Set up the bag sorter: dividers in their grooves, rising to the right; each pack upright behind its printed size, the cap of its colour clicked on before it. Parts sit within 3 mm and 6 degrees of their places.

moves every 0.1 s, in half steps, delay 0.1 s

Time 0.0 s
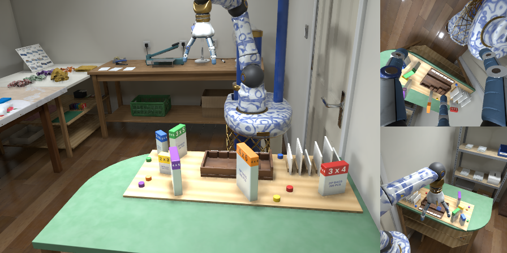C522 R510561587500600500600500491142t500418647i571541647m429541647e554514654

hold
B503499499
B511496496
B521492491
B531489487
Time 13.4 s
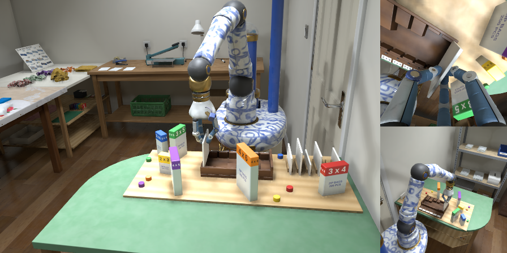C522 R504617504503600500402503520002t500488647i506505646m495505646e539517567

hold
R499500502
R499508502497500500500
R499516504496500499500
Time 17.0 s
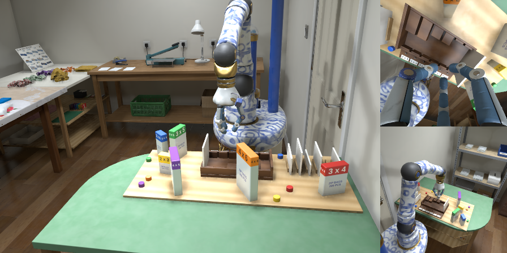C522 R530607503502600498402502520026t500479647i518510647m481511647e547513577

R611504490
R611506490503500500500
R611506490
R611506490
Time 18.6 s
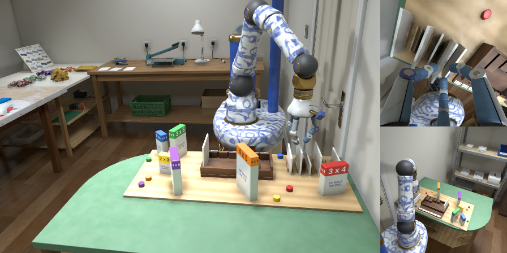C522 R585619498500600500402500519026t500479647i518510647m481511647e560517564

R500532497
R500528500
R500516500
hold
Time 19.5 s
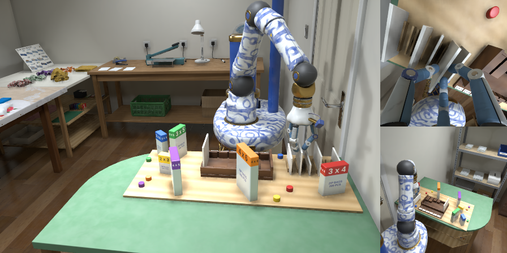C522 R585625497500600500402500519018t500484647i514508647m484509647e561519562

Rt500506500i494497500m504497500
Rt500506500i494497499m504497500
Rt500501499i499499499m505498500
Rt500500499m505497500
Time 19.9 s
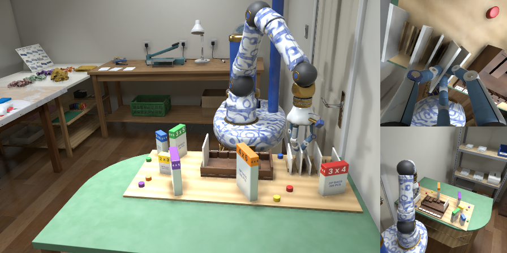C522 R585625497500600500402500519009t500488648i510507647m488507647e561519562

Rm506496499
Rm506496499
Rt500502499i499499499m502498498
Rt500507497i494496497m506496496
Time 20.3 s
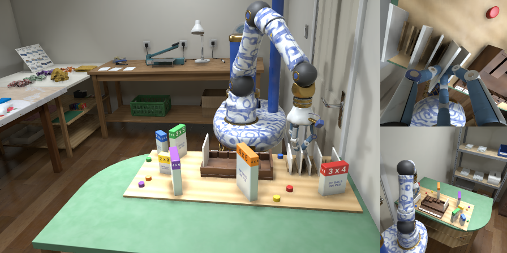C522 R585625497500600500402500519007t500486647i510506647m493505647e561519562

Rt500511495i489493494m510493493
Rt500513494i487492493m512491492
Ri490492493
Rt500512494m511491492
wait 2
R500482500
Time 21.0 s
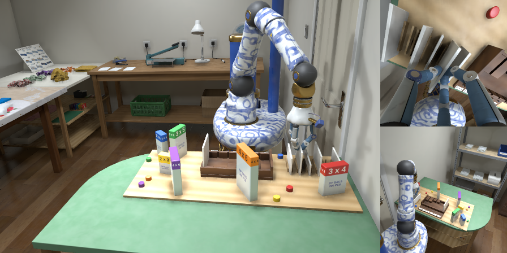C522 R585625497500600500402500519002t500488647i506505645m494505646e561519562

R500462500
R494436501i491492494m510490493
R487418501
R466412502t500511494i489493493m512492492
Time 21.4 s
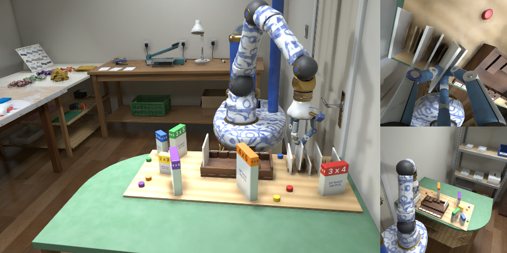C522 R585615497500600500402500519002t500488647i506505645m494505646e559516567

R443418503501500498500
R422438505
R406460503503500500500
R398482504504500498500
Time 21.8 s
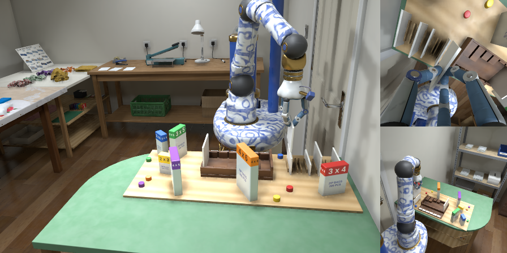C522 R572600498501600500402501519002t500488647i506505645m494505646e554513575

R395494505
R394504506503500500500
R394508506503500500500
R394512506
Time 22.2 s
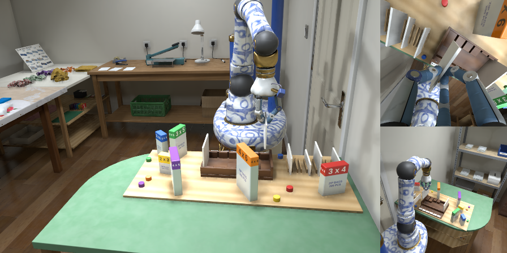C522 R550599500503600502402502519002t500488647i506505645m494505646e550513576

R395514505503500500500
R396518506503500500500
R398524504
R408530504501500498500
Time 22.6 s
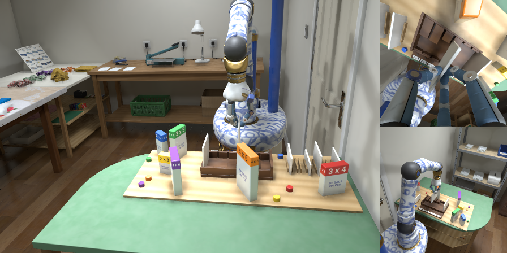C522 R528603501504600504402503519002t500488647i506505645m494505646e545514572

R422536505
R448538504
R473534503
R492520501
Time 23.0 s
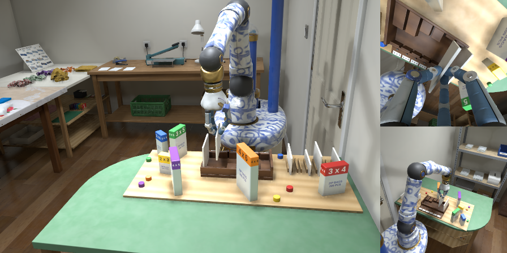C522 R514610502505600505402504519002t500488647i506505645m494505646e541516567

hold
R500500500
hold
hold
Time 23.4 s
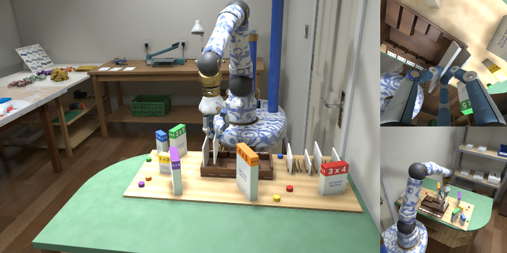C522 R513612502505600504402504519002t500488647i506505645m494505646e541516567

R502502501
R502506501
R502508501
R500510500
R500510500
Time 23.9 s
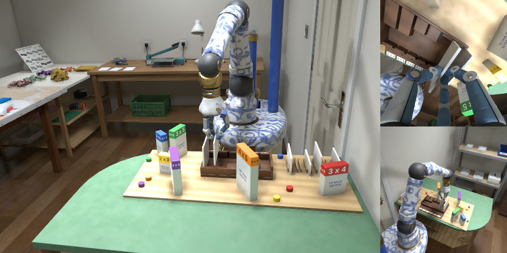C522 R513613502505600504402504519002t500488647i506505645m494505646e541517566

R500510500
R500508497
R500504497499500502500
R500506503493500502500
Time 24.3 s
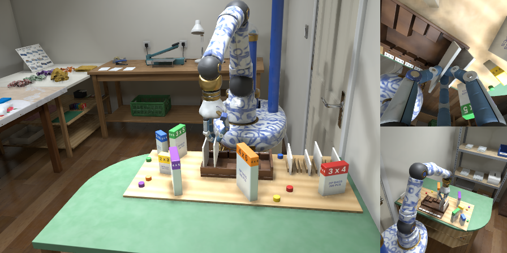C522 R513616502505600504402504519002t500488647i506505645m494505646e541517565

R501508508490500503500
hold
R500502503497500500500
R500500500
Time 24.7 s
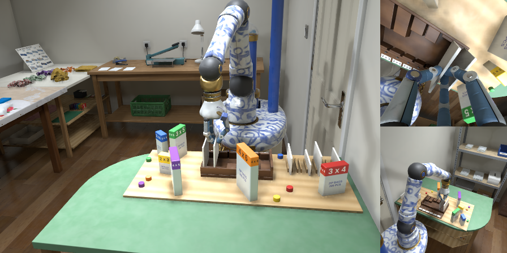C522 R513617502503600500402503519002t500488647i506505645m495505646e542516568

hold
R500500500
R502508501
R500516503497500500500
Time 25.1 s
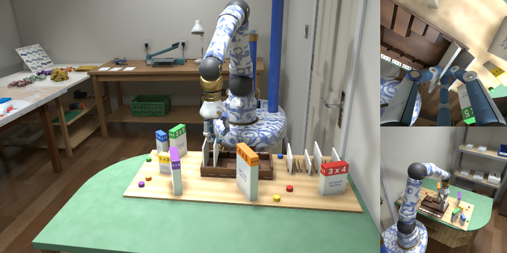C522 R513617503503600500402503519002t500488647i506505645m495505646e542516568

R500522503
R499522502
R500514500
hold
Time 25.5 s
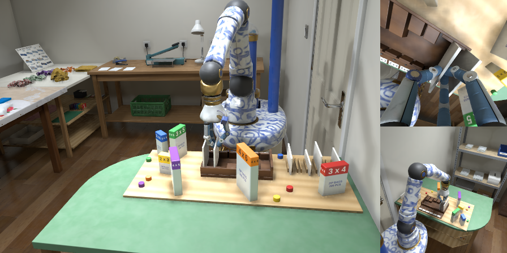C522 R513622503503600498402503519002t500488647i506505645m495505646e541516567

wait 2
Rt500508496i492494495m509493494
Rt500503499i497498498m503498498
Rt500499500i501500500m499500500
Rt500499500i501501500m499501500
Rt500499500i501501500m498501500
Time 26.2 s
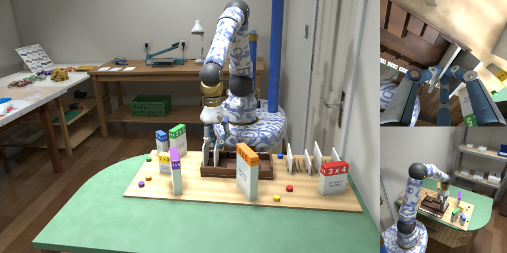C522 R513622503503600498402503519006t500486647i508506646m493506646e541516567

Rt500498500i502501500m498501500
Rt500495499i505503500m493503500
Rt500494499i507503500m492503500
Rt500497500i506502501
Ri504501501
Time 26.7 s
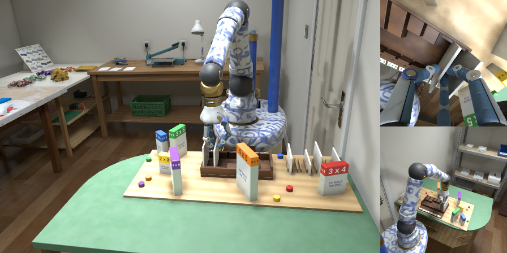C522 R513622503503600498402503519018t500480646i513509646m487509646e541516567

Rt500501500
hold
R497498500i501500500m499500500
hold
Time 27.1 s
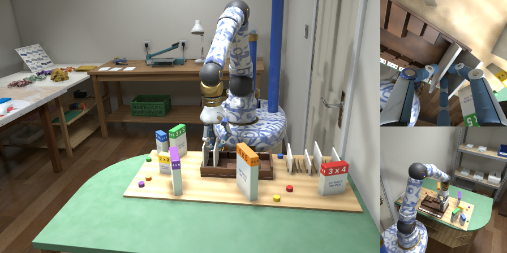C522 R513622503503600498402503519021t500481647i516509646m484510646e541516567

hold
hold
hold
R500480500
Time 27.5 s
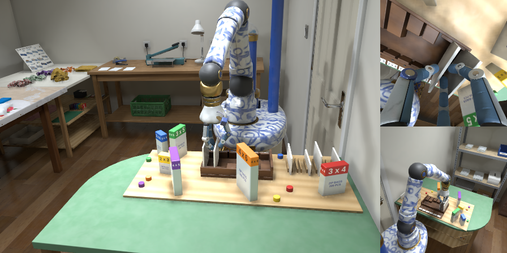C522 R513622503503600498402503519022t500481647i516509646m484510646e541516567

R503460500t500498500i502501500m498501500
R521450498
R545452496
R575462493502500501500
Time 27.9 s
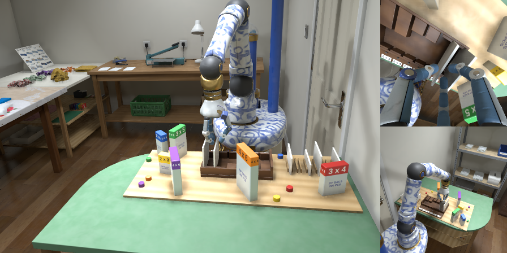C522 R515615503503600498402503519024t500480647i517510646m483510646e543515570

R599474490
R610488489
R611496490
R613502491502500501500
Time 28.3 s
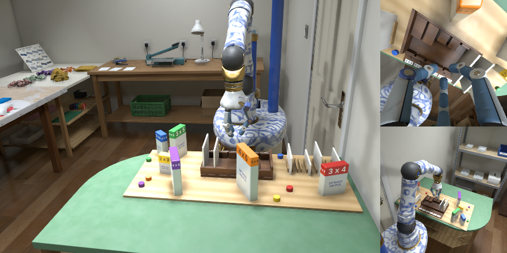C522 R533609501502600499402502519026t500479647i518510646m482511646e548513574

R614504489
R614506489
R611506490
R611504490500500500500
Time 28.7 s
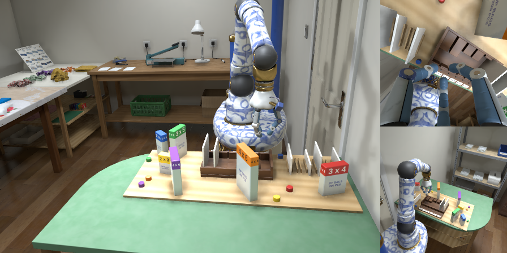C522 R560610498500600500402501519026t500479647i518510646m482511646e554514572

R613506488
R611510490
R610516491501500498500
R603524491
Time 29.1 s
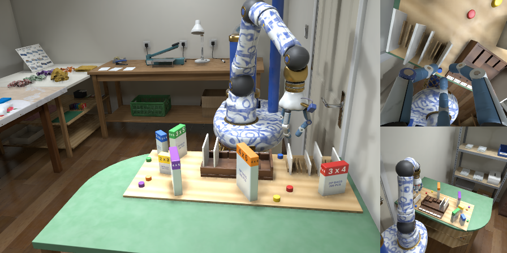C522 R584612496500600500402500519026t500479647i518510646m482511646e561517566

R589532491500500500500e530522460
R559536494
R531534498
R512522501
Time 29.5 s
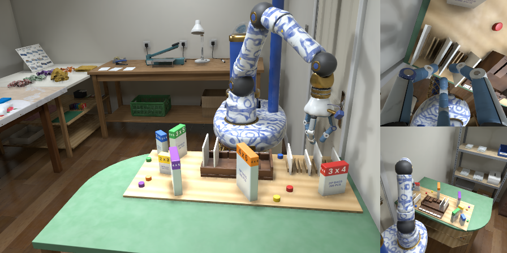C522 R600619494499600501402499519026t500479647i518510646m482511646e566521559

R503508500
hold
hold
R497514500
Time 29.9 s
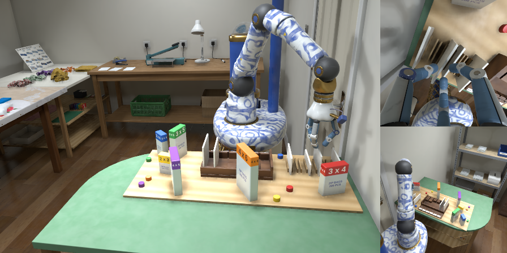C522 R601621494499600500402499519026t500479647i518510646m482511646e566521558

R497528500
R498532499
R500528500
R500516500
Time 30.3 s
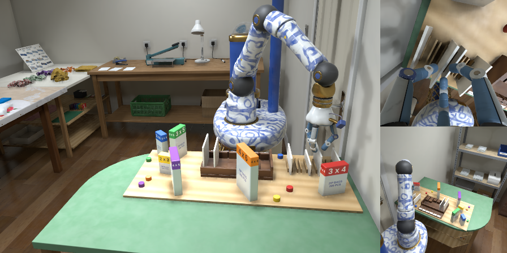C522 R600626494500600500402500519026t500479647i518510646m482511646e567523556

R500506500
hold
Rt500505500i496498500m504498500
hold
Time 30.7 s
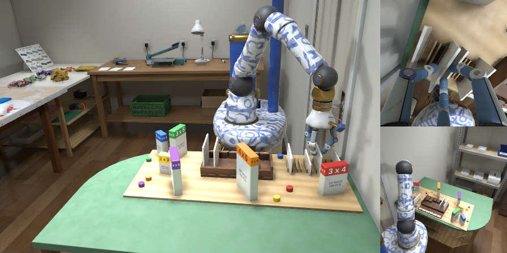C522 R600627494500600500402500519024t500480647i517510646m483510646e567523556

Rt500505500i496498500m504498500
Rt500505500i496498500m504498500
Rt500505500i496498500m504498500
Rt500505500i496498500m504497500
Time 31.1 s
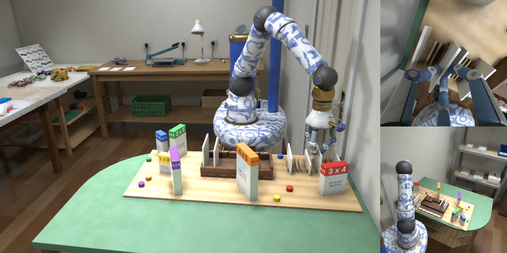C522 R600627494500600500402500519012t500487647i512507647m488508647e567523556

Rt500501500i496497500m504497500
Rt500499500i500499500m504497500
Rm505496499
Rm505496499
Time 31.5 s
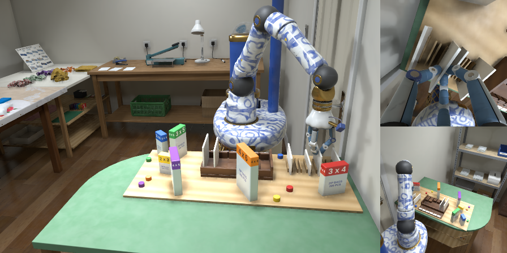C522 R600627494500600500402500519009t500486647i511506647m491506647e567523556

Rt500501499m505496499
Rt500506498i494497498m505497497
Rt500510495i489494494m509494493
Rt500513493i486492491m512492490
